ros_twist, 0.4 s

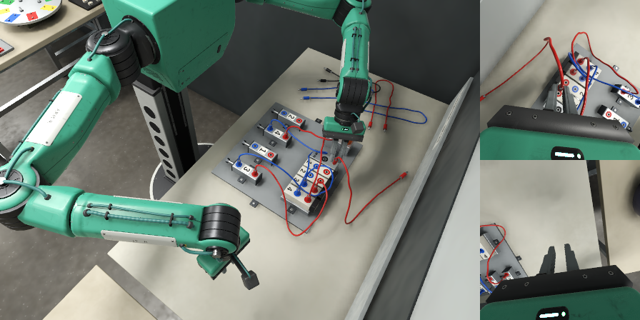R 566 -440 214, 1 1 -100, -12 -99 -2, 20. L 629 18 170, 19 -37 -91, -90 -43 -1, 11. Base. Camera 725 -598 956, -34 46 -82, 81 59 -1

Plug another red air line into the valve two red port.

right_twist: {linear: {x: 0.000, y: 0.000, z: 0.000}, angular: {x: 0.00, y: 0.00, z: 0.00}}
right_gripper: {position: 0.020}
left_twist: {linear: {x: -0.034, y: -0.041, z: -0.137}, angular: {x: -0.31, y: -0.15, z: 0.16}}
left_gripper: {position: 0.000}
cmd_vel: {linear: {x: 0.000, y: 0.000}, angular: {z: 0.000}}
